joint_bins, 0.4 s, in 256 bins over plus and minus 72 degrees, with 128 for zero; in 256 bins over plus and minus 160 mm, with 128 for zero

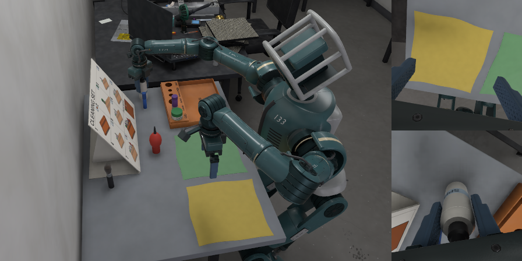R joints 98 53 -100 48 -84 92 -136, 542 -515 63, -2 0 -100, -76 -65 2, 40. L joints 134 41 -104 105 -55 97 -118, 383 164 247, 0 0 -100, 0 -100 0, 110. Torso joints 265. Base. Camera 594 963 1107, -15 -73 -67, -98 19 2

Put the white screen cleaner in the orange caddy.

129 128 128 128 128 129 128 77 128 128 128 128 128 128 128 255 128 128 128 128
